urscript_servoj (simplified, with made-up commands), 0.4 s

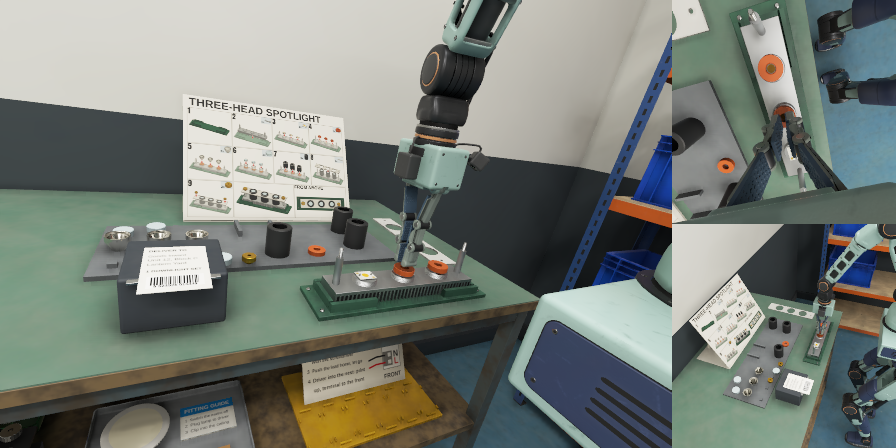R joints -29 24 -25 131 21 28 77, 382 40 80, 0 0 -100, -100 0 0, 8. Torso joints 362. Base. Camera -16 397 291, 83 -45 -33, -42 -90 15
servoj([-0.5001, 0.4167, -0.4307, 2.2929, 0.3635, 0.4951, 1.3518])
rq_move(240)
set_torso([0.362])
set_base([0.000, 0.000, 0.0000])

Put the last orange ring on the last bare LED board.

servoj([-0.5923, 0.4087, -0.4874, 2.0989, 0.2795, 0.6993, 1.4940])
rq_move(207)
